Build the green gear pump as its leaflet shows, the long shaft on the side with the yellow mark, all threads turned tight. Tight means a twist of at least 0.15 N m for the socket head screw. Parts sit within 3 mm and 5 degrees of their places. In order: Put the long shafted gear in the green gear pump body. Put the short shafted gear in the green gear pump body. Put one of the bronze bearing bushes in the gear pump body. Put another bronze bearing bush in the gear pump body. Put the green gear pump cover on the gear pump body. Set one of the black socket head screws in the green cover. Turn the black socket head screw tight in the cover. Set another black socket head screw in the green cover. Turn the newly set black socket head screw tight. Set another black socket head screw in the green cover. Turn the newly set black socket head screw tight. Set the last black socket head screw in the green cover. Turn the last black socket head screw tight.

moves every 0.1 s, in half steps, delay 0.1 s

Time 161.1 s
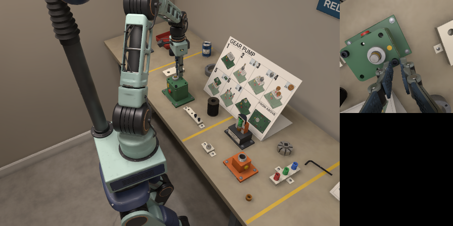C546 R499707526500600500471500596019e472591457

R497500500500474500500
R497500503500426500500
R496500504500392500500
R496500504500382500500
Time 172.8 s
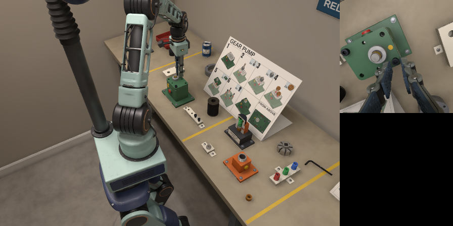C546 R499707526500600500465500594019e473590457

R494502503500416500500
R494502503501406499500e513500496
R496502501501404499500
R494502500500406500500
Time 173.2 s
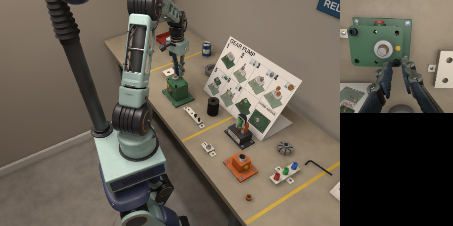C546 R498707526500600500422500562019e475590456

R499502499500408500500
R497502497500406500500
R497502497500426500480
R500502497500466500500
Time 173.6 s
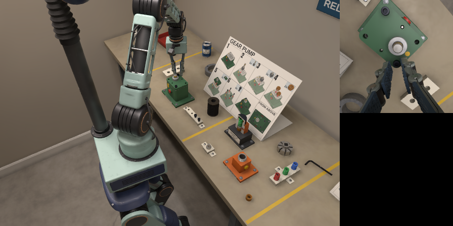C546 R498707526501600500400501496019e479590454

hold
hold
hold
hold
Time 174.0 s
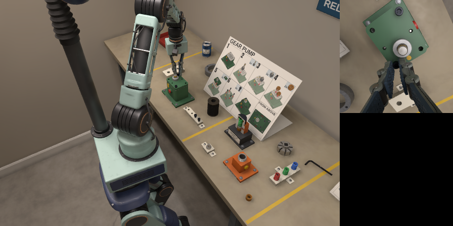C546 R497707526500600500402500481011e480590454

R503500500500524500500
R503500500499564501500
R504500501499592501500
R503500500500602500500
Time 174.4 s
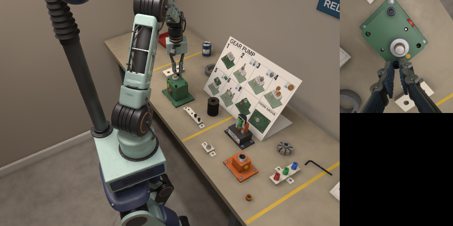C546 R497707526500600500401500511011e478590455

R504500499500602500500
R504500499500604500500
R503500497500580500500
R500500497500538500500
